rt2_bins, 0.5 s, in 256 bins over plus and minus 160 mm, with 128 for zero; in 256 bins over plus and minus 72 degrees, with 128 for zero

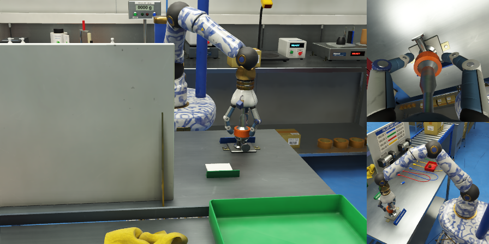R 520 212 924, 0 0 -100, -81 -59 0, 65, tips 0 -40 146, 35 20 146, -35 20 146. Base. Camera 1826 -144 1400, -94 11 -32, 11 99 1

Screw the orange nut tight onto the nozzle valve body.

0 128 128 128 128 128 124 191 128 160 114 91 107 104 164 108 104 128 128 128
